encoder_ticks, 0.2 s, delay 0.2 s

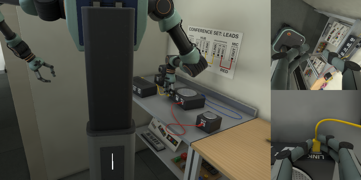R joints -12 37 98 37 -88 -11, 343 -414 49, -7 2 -100, 96 27 -6, 9, tips 0 -14 144, 12 10 145, -12 15 146. L joints -55 112 107 164 -26 89, 375 348 177, 13 -57 -81, 59 -62 52, 30, tips 0 24 146, 12 -23 147, -12 -23 147. Torso joints 896. Base. Camera -876 32 608, 91 -16 -39, -16 -99 3
1909,2466,3165,2474,1045,1923,9,0,-14,144,12,10,145,-12,15,146,1419,3319,3261,3910,1754,3057,30,0,24,146,12,-23,147,-12,-23,147,896,0,0,2048

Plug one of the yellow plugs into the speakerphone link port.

1833,2526,3202,2523,1178,1928,0,0,8,133,12,-5,138,-12,-4,138,1416,3324,3261,3920,1755,3050,30,0,24,146,12,-23,147,-12,-23,147,896,0,0,2048
